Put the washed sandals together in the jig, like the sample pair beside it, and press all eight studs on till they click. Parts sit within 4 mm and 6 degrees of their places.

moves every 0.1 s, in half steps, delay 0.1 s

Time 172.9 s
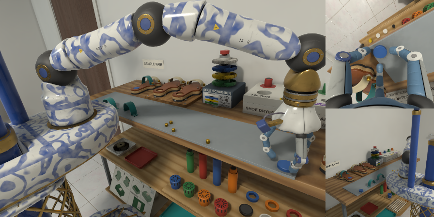C523 R569583346500600500521500598050t500467647i529517647m471516646e495500373

hold
R500508500
R500518500
R500520500
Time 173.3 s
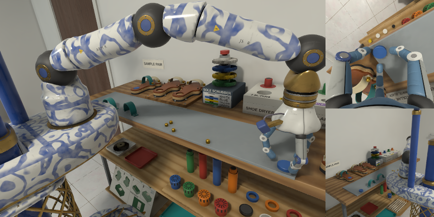C523 R569585346500600500521500598050t500467647i529517647m471516646e495501373

R498516501
R498510501
hold
hold
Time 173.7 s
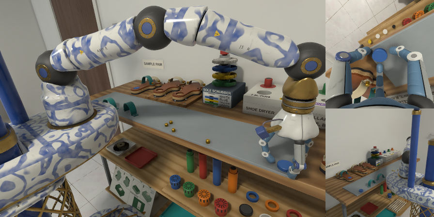C523 R569587346500600501521500598050t500467647i529517646m471516646e496502373

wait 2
Rt500502500i499499500m501499500
Rt500507500i494496500m506497500
Rt500512500i490494500m510494500
Rt500502499i498499499m502499499
Rt500507498i493496498m507496498
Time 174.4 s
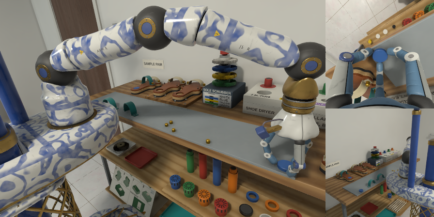C523 R569587346500600500521500598036t500475647i523513647m477513647e496502373

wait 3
Ri495497498
hold
hold
R498488505
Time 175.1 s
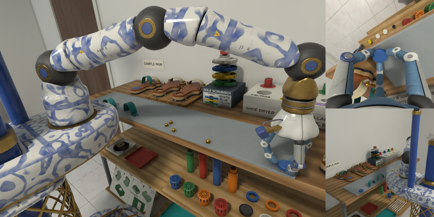C523 R569587346500600500521500598034t500476646i522512646m478513646e496502373

R492476513
R476474534
R459478554
R446484571
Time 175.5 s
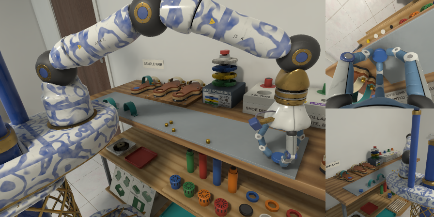C523 R564582353500600500521500598034t500475646i522512646m478513646e492489377

R439490582e469418553
R436494585
R436494585
R436496585
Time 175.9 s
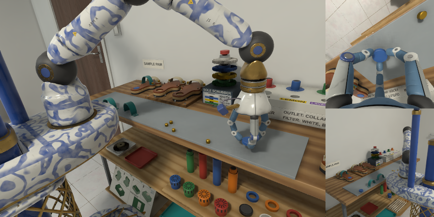C523 R550581372501600500521500598034t500475646i522512646m478512646e485472388

R438496585
R438496585
R439496587
R441496586
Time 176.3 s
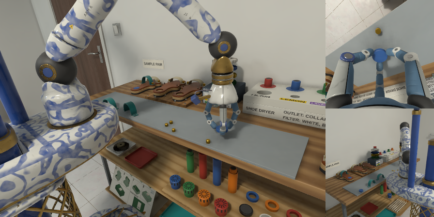C523 R536580391501600500521500598034t500475646i522512646m478512646e477462398

R441494586
R441494588
R441496588
R443496587
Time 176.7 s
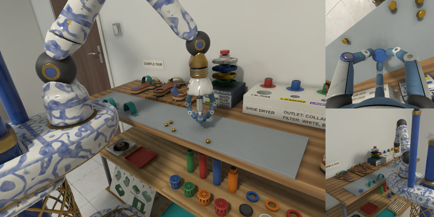C523 R525579408500600500521500598034t500475646i522512646m478512646e470457405

R444494589
R446494590
R446494590
R449494592
